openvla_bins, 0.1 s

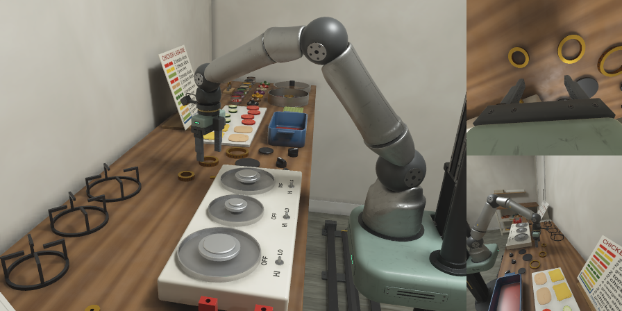R -71 -10 1201, -1 93 38, 52 -32 79, 82. Base. Camera 518, 1 -93 -38

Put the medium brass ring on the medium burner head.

127 127 145 128 128 128 189 128 128 128
